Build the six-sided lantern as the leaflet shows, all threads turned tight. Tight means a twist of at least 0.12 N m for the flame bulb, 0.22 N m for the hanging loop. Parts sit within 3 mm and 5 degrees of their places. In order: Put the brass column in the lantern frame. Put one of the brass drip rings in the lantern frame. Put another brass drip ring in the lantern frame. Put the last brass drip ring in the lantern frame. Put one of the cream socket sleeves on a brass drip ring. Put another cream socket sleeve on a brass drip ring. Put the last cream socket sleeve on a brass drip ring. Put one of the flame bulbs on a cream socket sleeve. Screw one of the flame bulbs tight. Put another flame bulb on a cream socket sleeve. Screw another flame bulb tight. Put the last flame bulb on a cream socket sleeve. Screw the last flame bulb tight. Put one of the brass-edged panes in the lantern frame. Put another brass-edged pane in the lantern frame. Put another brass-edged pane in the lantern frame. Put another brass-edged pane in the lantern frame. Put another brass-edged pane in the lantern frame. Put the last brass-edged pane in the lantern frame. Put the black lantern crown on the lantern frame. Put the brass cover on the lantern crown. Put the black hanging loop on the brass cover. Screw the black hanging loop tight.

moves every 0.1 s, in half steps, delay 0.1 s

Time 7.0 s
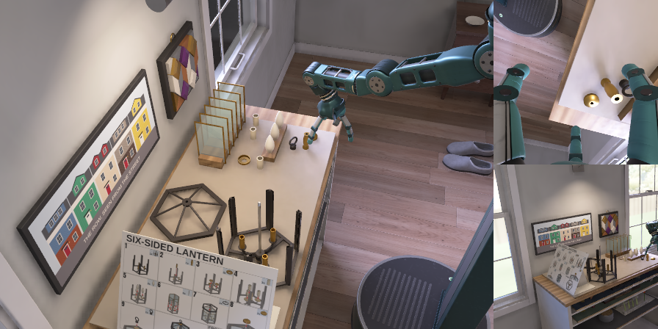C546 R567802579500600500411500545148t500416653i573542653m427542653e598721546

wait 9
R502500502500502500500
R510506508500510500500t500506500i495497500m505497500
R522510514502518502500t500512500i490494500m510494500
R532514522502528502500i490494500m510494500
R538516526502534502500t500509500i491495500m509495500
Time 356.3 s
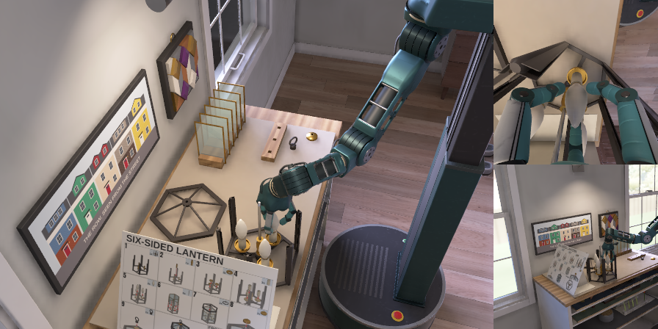C546 R513789467496600497565500424040t500472652i524514652m475514652e573746500

R500418500500498500500i501501500
R502400496500496502500
R506394480504486506500i501500500
R508396470508476508500i500500501
R502396476510476510500
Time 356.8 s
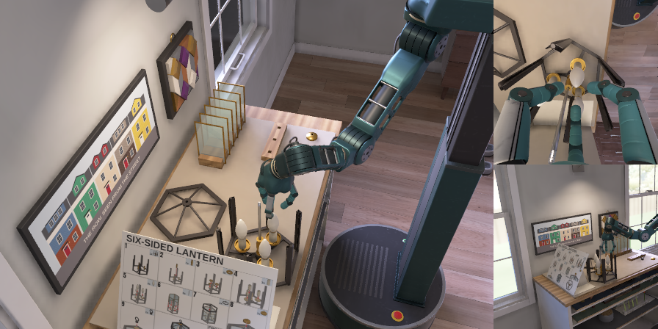C546 R513766465493600498571504429042t500471652i525515652m475514652e571739493

R488402494510482512500
R466422530508494510500
R444446562506506506500
R433470582504516502500
R433486590502522502500
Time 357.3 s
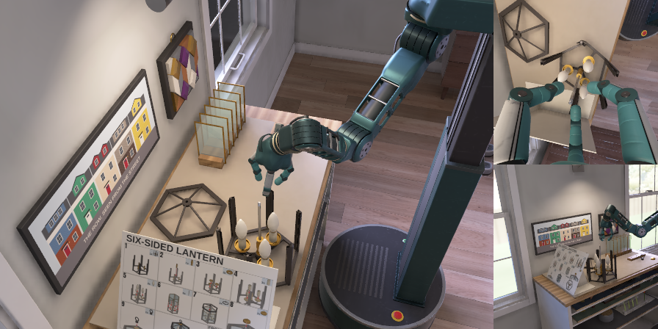C546 R505745471485599505574514435041t500471652i525514653m475514652e563731493

R437496592502524502500
R441498592500524500500
R445502594500526500500
R449504598498526500500
R451506600498524502500
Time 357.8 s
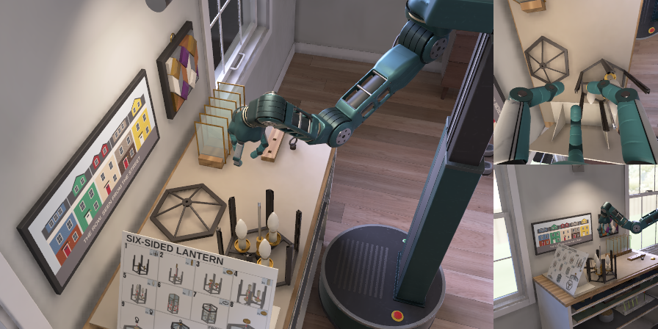C546 R490744497487599509557515420041t500471652i525514653m475514652e552729506

R455508602498524502500
R459508602498524502500
R463508602496524502500
R467508604496524504500
R471508604496524504500
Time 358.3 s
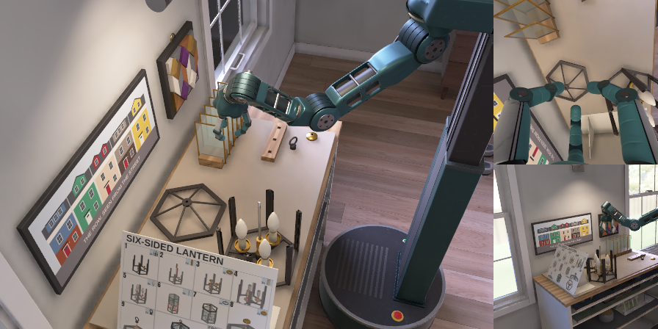C546 R479746525488599508538512408041t500471652i525514653m475514652e545728522

R473510606496524504500
R477510608496524504500
R481510608494522506500
R485510608494522506500
R491512608496524506500
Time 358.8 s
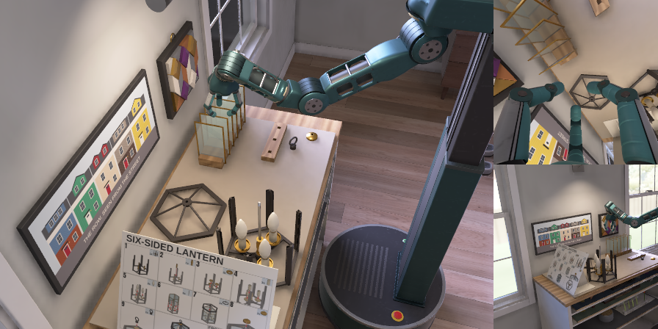C546 R473749554485599506516509402041t500471652i525514653m475514652e542726539

R493510608496524506500
R497510610496522508500
R501510610496522510500
R505514608496522508500
R507512608496520510500
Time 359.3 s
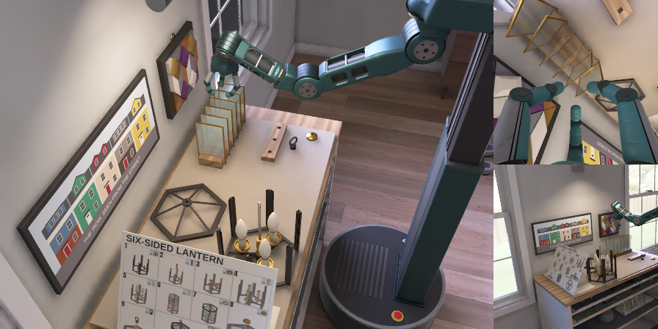C546 R473753587479598506492504400041t500471652i525514653m475514652e543725555

R511512608498520510500
R515518606498520512500
R515524604498520514500
R515532594500518512500
R512538570502514510500
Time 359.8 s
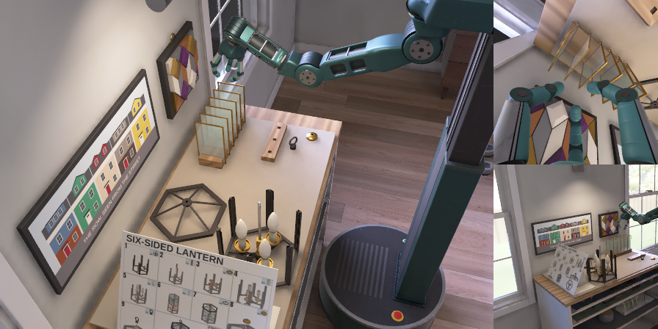C546 R477757613471595508475500403041t500471652i525514653m475514652e547726570

R508546544502510508500
R504544520
R502532506
R500518498
hold
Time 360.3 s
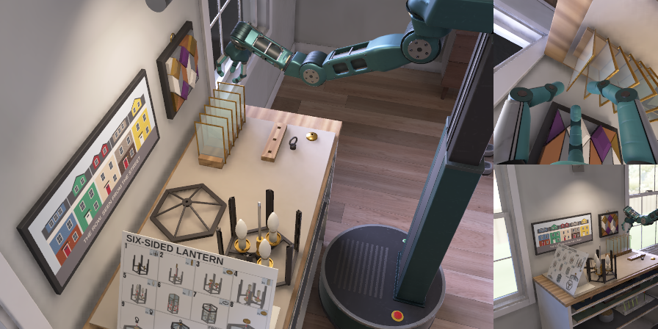C546 R479768621467594510470500405041t500471652i525514653m475514652e551730572

hold
hold
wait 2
R500498498
hold
hold
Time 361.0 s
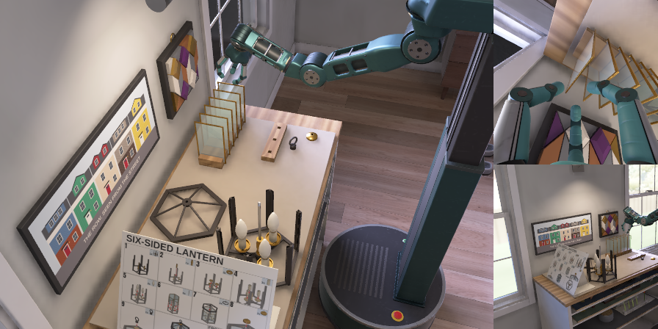C546 R478768621467594511470500405041t500471652i525514653m475514652e550730572

hold
R500502504t500504501i495497500m504498500
R502508508
R502530506500498502500t500504500m504498500
R500550502t500505500i496498500m504498500
R500552500500500500500t500503499i496498499m503498499
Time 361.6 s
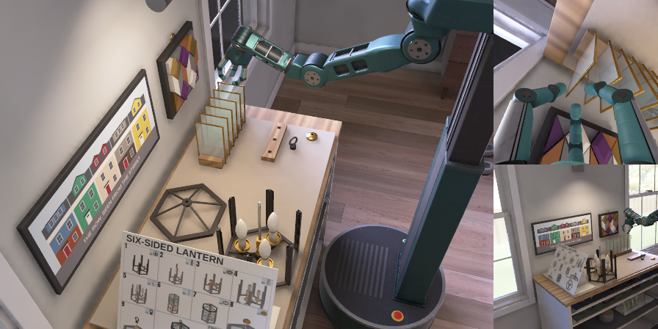C546 R479775622466594510471500404030t500476653i520511653m480512652e552732572

R500540500t500508497i490494495m509495496
R500530498t500501500i498499500m501499500
R500520498t500505498i493496497m506496497
R502510500t500498501i505503502m497502502
Rt500499501
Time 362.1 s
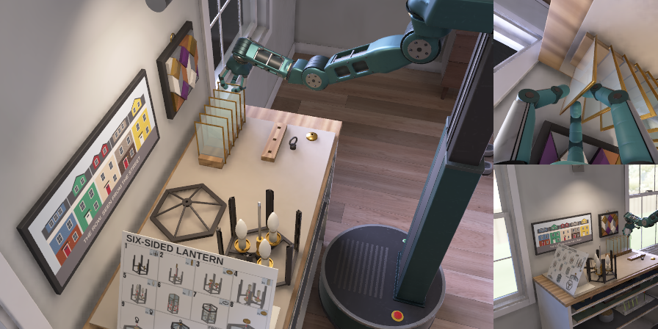C546 R479781622467594510470500404018t500481651i513508650m485509650e553733572

R500500500i505503502
hold
Rt500502501i499499501m501499501
Rt500505500i496498500m503498500
Rt500505500m504498500
Rt500506500i495497500m504497500
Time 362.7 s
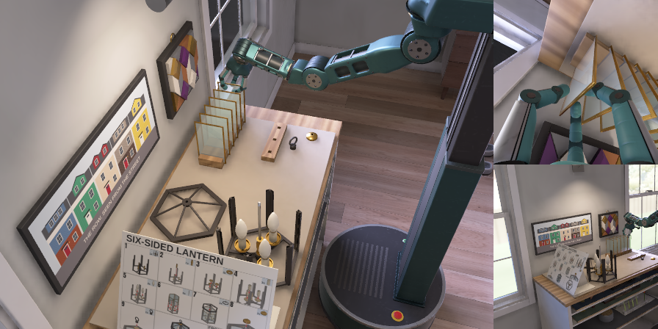C546 R479781622467594510470500404021t500482653i516509652m483510652e553733571

Rt500505500i496498500m504498500
Rt500505500i496498500m504498500
Rt500505500i496497500m504497500
Rt500505500i496497500m504498500
Rt500501500i495497500m504497500
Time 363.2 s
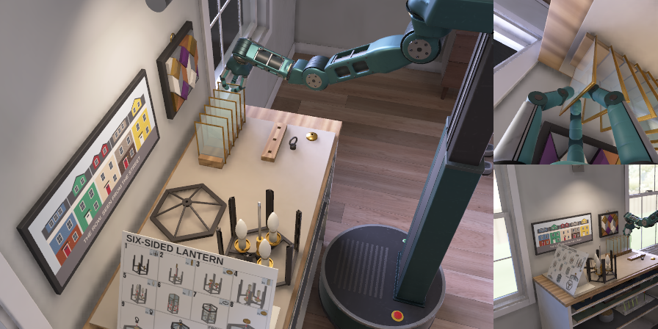C546 R479781622467594510470500404008t500489653i511506653m488507653e553733572

Rt500500499i494497499m500500499
Ri494496499m500500499
Rt500507497i494496496m506496497
Rt500515493i486492490m515491492
Rt500521489i478487483m523487485
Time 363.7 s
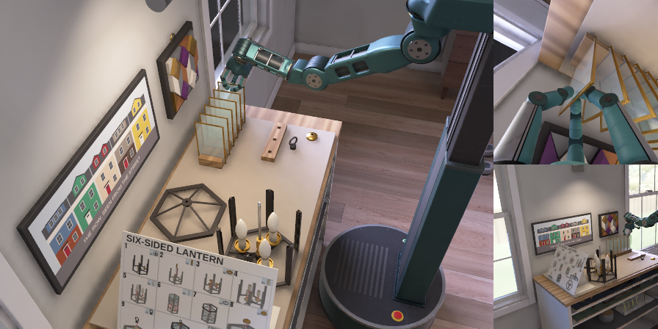C546 R479781622467594510470500405003t500489653i508504653m491505652e553733572

R500494500t500522487i477486481m522488484
R500472500i477487482m520488485
R498444500t500521488i478487483
R494416502502498500500
R490398504504496500500
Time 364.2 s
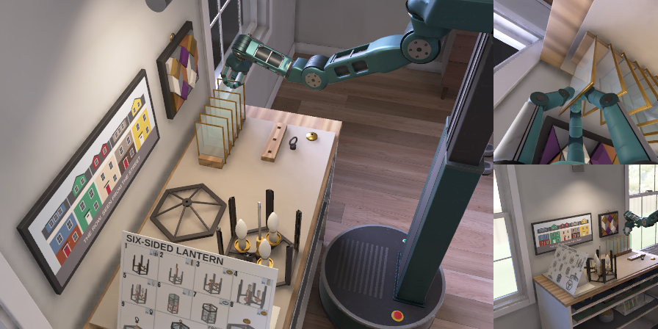C546 R478773622467594510470500404000t500490653i506504652m494504651e551730572

R486390502506492500500
R482392498508490500500
R480394490508488502500
R480396478508486500500i479487484
R478404460506484498500
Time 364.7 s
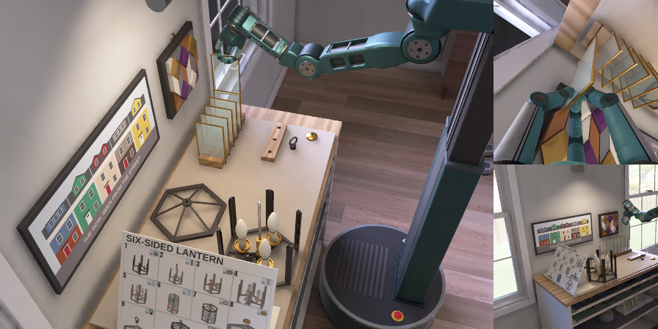C546 R474745621465593513479506402000t500490653i506504652m494504651e545719572

R476416440502480498500
R476434422500476498500t500522487i480487484
R475450408498474496500i480487484
R475466400496474496500i480487484
R477476398496472496500i480486484
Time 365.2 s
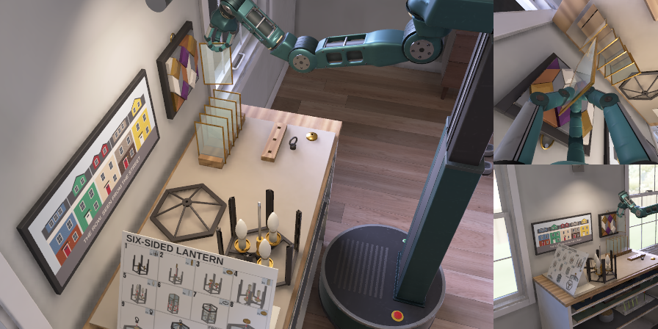C546 R467726602465594507500507400000t500490653i506504652m494504651e539711563

R481482396496472496500i480486484
R483484396496472496500i480486484
R485490396496472496500i480486484
R487492394496472498500i480486485
R491492394496474498500t501522487i480486485
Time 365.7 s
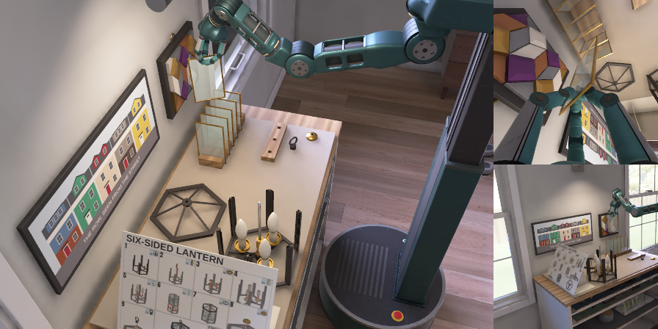C546 R461722573469595495526504403000t500490653i506504652m494504651e535709551

R495492392496472498500t501522487i481486485
R499494392496472498500t501522487i481486485
R501496392498472498500t501522487i481486485
R505496392498472498500t501522487i481486485
R507494394496472500500t501522487i481486485
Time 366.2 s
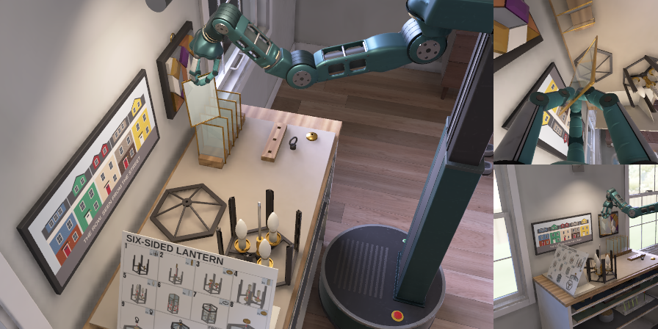C546 R459721543473595485550501413000t500490653i506504652m494504651e535708537

R511494394496472500500t501522487i481486485
R515496394498472500500t501522487i481485485
R519494396498472500500t501522487i481485485
R521494394498472500500t501522487i481485485
R525494396498472500500t501522487i481485485
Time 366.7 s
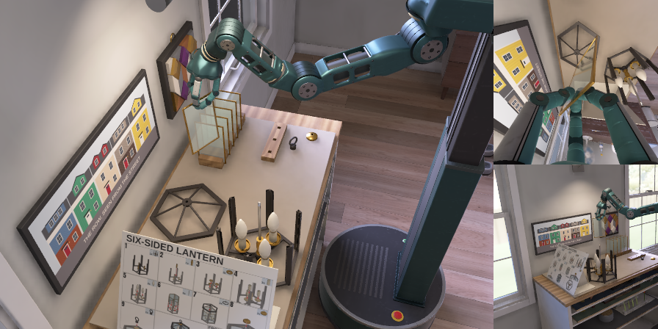C546 R462720514478595477571499429000t500490653i506504652m494504651e537708524

R529496396498470500500t501522487i482485485
R531496396496470500500t501522487i482485485
R533498398496470500500t501522487i482485485
R537502400498472502500t501523486i482485485
R539506404498472502500t501523486i482485485
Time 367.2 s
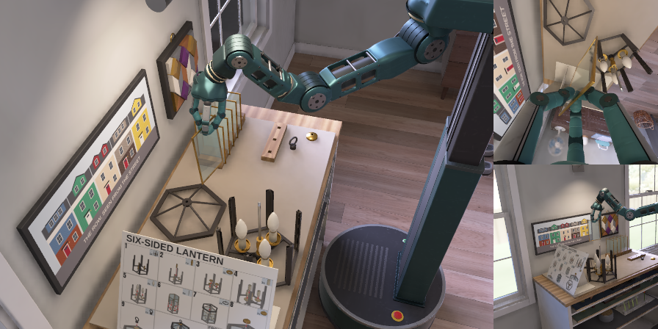C546 R470720486485594470587498451000t500490653i506504652m494504651e541709511

R535512416498474502500t501523486i482485485
R528516432498478502500t501523486i482485485
R522522452498484502500t501523486i482485485
R516524468500488500500t501523486i482485485m519489486
R508524482500492500500t501523486i482485485
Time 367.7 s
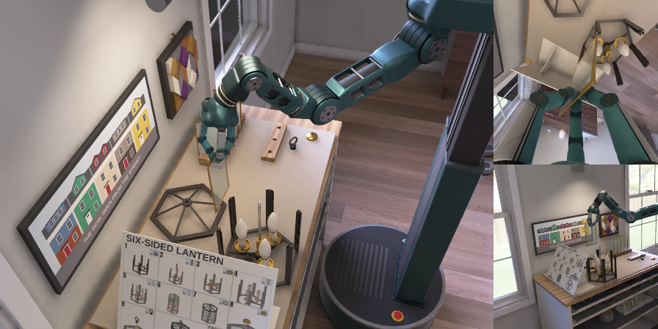C546 R477724467490594467595499470000t500490653i506504652m494504651e545712504

R504522490t501523486i482484485
R502520498t501523486i482484485
R502514500t501523486i482484485
R502512502t501523486i482484485
R500508502t501523486i482484485
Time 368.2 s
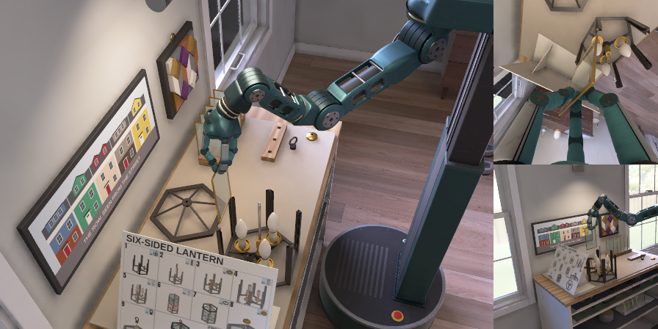C546 R478730464491594467596499472000t500490653i506504652m494504651e547716504

Rt501523486i483484485
R500500500t501523486i483484485
Rt501523485i483484485
Rt501523485i483484485
Rt501523486i483484486m518489487
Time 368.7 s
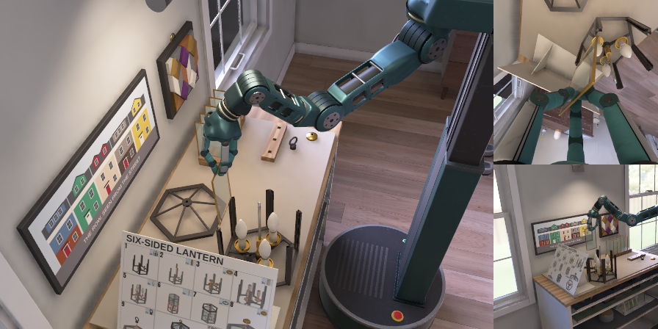C546 R478731464491594467596499472000t500490653i506504652m494504651e547716504

Rt501523486i483484485
Rt501523486i483484485
Rt501523486i483484485
R502498502t501523486i483484486
Rt501523486i483484486
Rt501523485i483484485
Rt501523485i483484485
Rt501523485i483484485
Rt502523485i483484485
R500500502t502523485i483484485
R502504502500500502500t502523485i483484485
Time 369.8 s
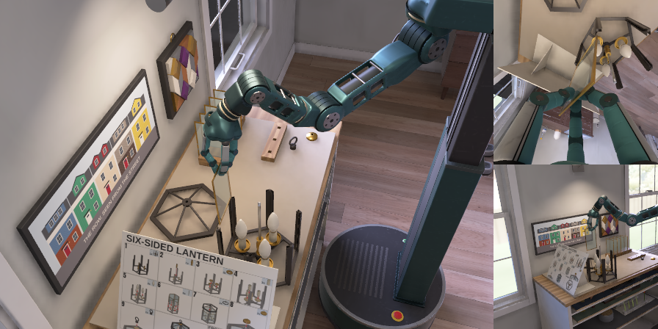C546 R478731465491594467596499472000t500490652i506504652m494504651e547716504

R502506502500500504500t502523485i483484485
R502508500502500504500t502523485i483484485m518490487
R502508500502500504500t502523485i483483485
R504506500500500504500t502523485i483483485
R502506500t502523485i483483485
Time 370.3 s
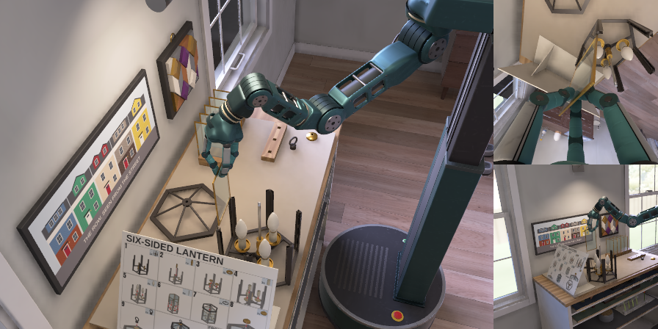C546 R479733465488594468596503472000t500490652i506504652m494504651e549720504

R502506500t502524485i483483485
R500506500t502524485i483483485
R500506500t502524485i483483485
R500508500t502524485i483483485
R502508502t502524485i483483485m517490488
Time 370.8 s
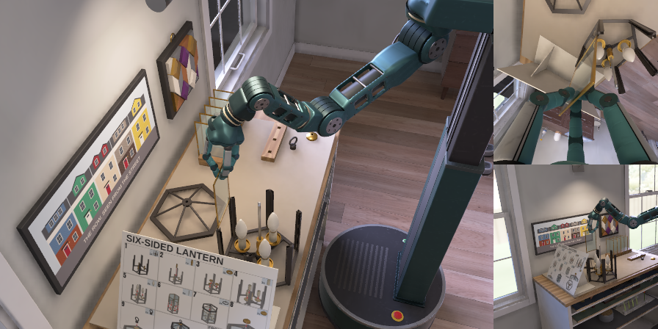C546 R479735465487594467596503472000t500490652i506504652m494504651e549721504

R502506502t502524485i483483485
Rt502524485i483483485
Rt502524485i483483486
Rt502524485i483483486
Rt502524485i483483485
R500510500t502524485i483483485
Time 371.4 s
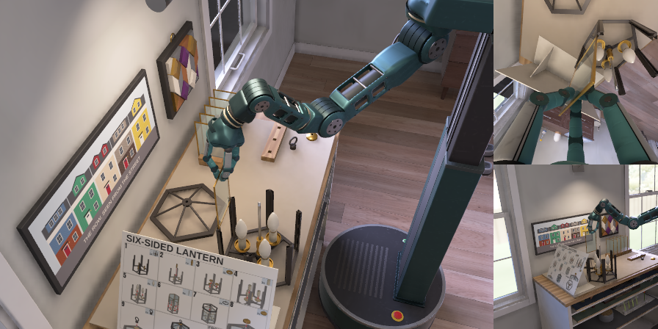C546 R479736465487594467596503472000t500490652i506504652m494504651e549722504

R500530500t502524485i483483485
R500556500t502524485i483483485
R500574500500502502500t502524485i483483485
R500586500t502524485i483483485
R500590500t502524485i483483486
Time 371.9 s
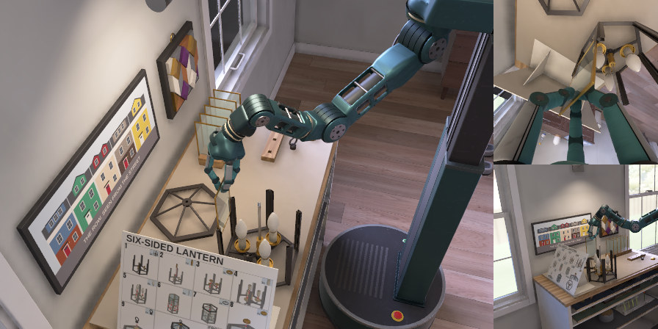C546 R479752465487594468596504471000t500490652i506504652m494504651e554731506

R500588502t502524485i484483486
R502586502t500521488i478487482m521488484
R502576502
R502562500
R500544500
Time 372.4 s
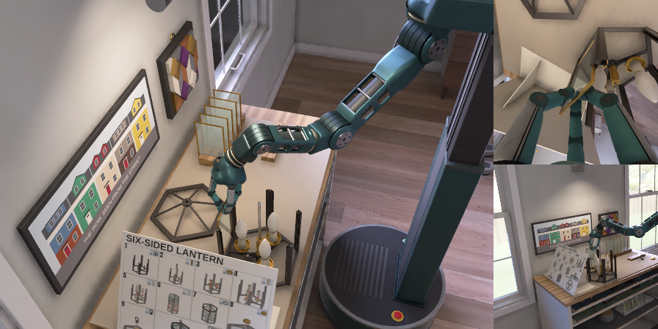C546 R479774465487594468596504471000t500490653i506503652m494503651e559739509

R500530500
R500518500
R500512500
R500506500
hold
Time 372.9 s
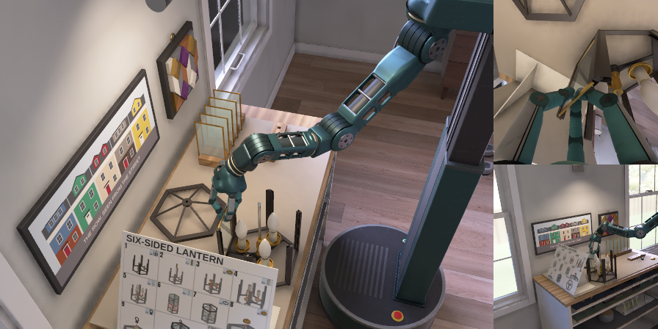C546 R479779465487594468596504471000t500490653i506503652m494503651e560741509

hold
Rt500516491i483490488m516491489
Rt500506498i494497497m506497497
Rt500499500i501500500m499500500
Rt500499500
Rt500499499i501501499m499501499
Rt500498499i502501499m498501499
Rt500495499i506504499m494503500
R500500502t500493499i509505500m491505501
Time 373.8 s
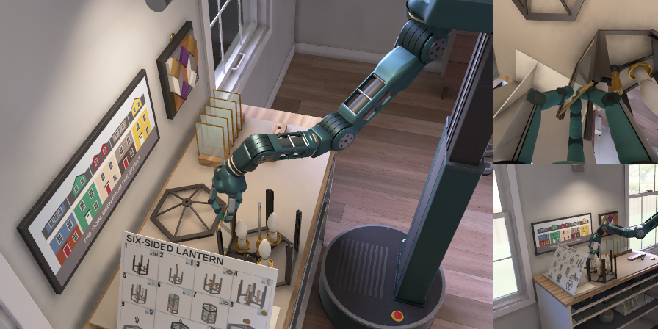C546 R479779465486594468596504471007t500485653i509505651m491505650e560741509

Rt500496500i509505501m491505502
Ri504502501m496502501
R500496500
R500472500
R500448500
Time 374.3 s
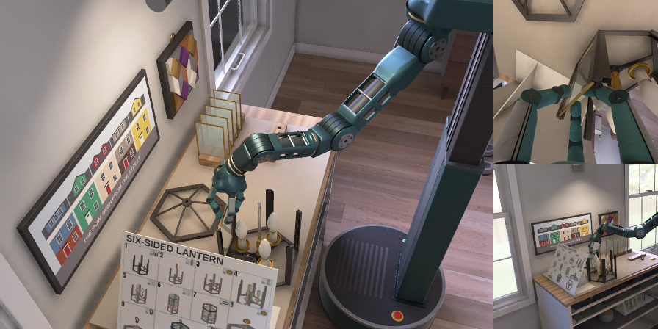C546 R479777465486594468596504471021t500481653i516509652m484509652e559740509

R500438502494506496500
R498444506486514492500
R494460510478522490500m500500501
R492478510474526488500
R490486512474526486500
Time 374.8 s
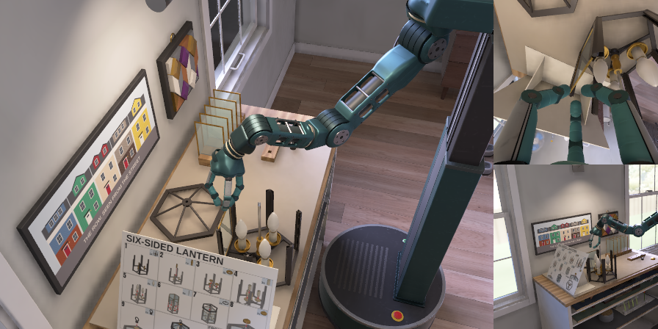C546 R478764466487588454589490456021t500481653i516509652m484509653e556737511

R490486514476526486500
R490486516476526488500
R488488518476528488500
R486490522476528488500
R484488524478528488500
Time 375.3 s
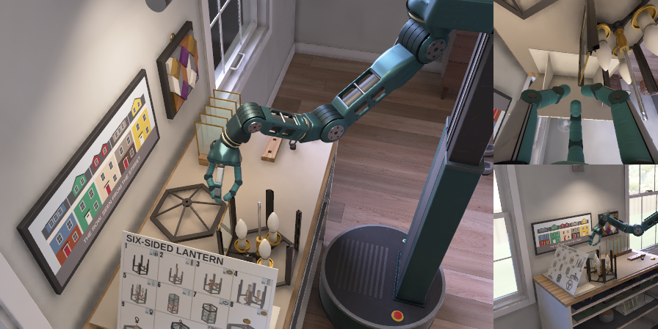C546 R475761470483578440575471441021t500481653i516509652m484509653e554737516

R484490526478528488500
R484490530478528488500
R484492532478528488500
R482492534478528488500
R482494536478530488500
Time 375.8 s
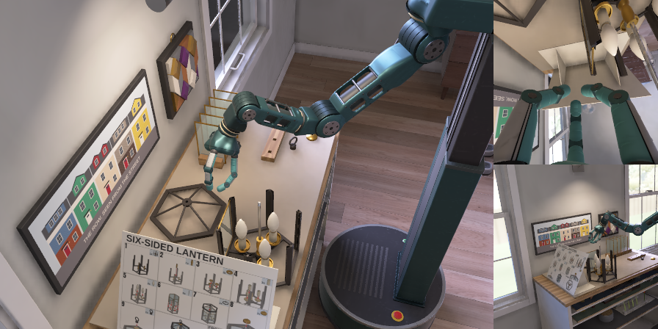C546 R470758478474567431554450432021t500481653i516509652m484509653e552738523

R482494538478530488500
R480494540478528488500
R480492542480528488500
R482494544480530488500
R482494544480530488500
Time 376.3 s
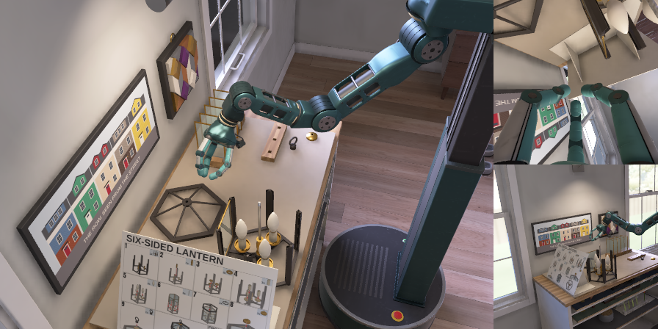C546 R465756489460556427528432432021t500481653i516509652m484509653e552739530

R480496546480530488500
R480496548480530488500
R482496550480530490500
R484496550480530490500
R486496552480530488500
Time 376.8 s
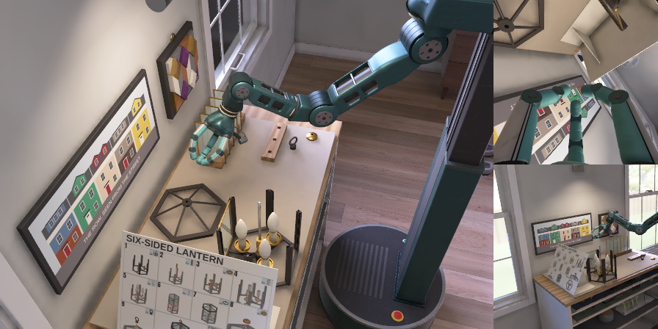C546 R459755502445547431502418443021t500481653i516509652m484509653e551740537

R486496554480530488500
R484496554480532488500
R486498554480532488500
R488498556480530490500
R488498558480530490500
